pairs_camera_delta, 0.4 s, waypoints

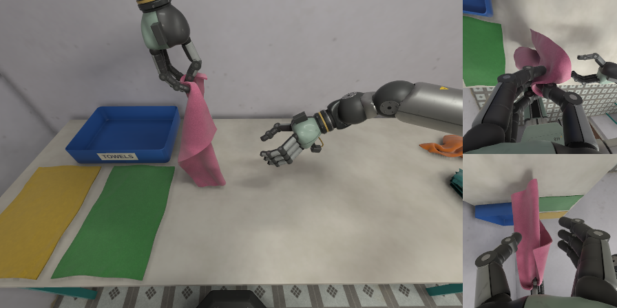R 107 -21 558, -82 39 42, 1 74 -67, 61, tips 0 -40 145, 23 39 147, 0 39 147, -23 39 147. L -107 -170 448, 19 65 73, 98 -16 -11, 0, tips 0 2 142, 23 1 142, 0 -15 148, -23 2 143. Base. Head 0 48. Camera 664, 0 -67 -75

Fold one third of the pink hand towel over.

R: position x=+0 y=+0 z=+0 grip=+1 thumb thumb_x=+0 thumb_y=-1 thumb_z=+0 index index_x=+0 index_y=+0 index_z=+0 middle middle_x=+0 middle_y=+0 middle_z=+0 ring ring_x=+0 ring_y=+1 ring_z=+0 | L: position x=+0 y=-6 z=+0 rotation rx=-0.1 ry=+9.4 rz=+11.2 thumb thumb_x=+0 thumb_y=-16 thumb_z=-10 index index_x=+0 index_y=+4 index_z=-2 middle middle_x=+0 middle_y=+21 middle_z=-8 ring ring_x=+0 ring_y=+3 ring_z=-2 | base forward=+0 left=+0 turn_left=+0.0
